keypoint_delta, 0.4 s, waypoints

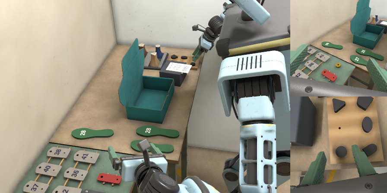R 199 863 1499, -51 85 8, 13 -2 99, 48. L -85 650 633, -35 25 91, 92 26 28, 110. Base. Camera 934, -4 59 80, 100 8 0

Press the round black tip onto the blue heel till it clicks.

R493517503501500510498501490 L500500500
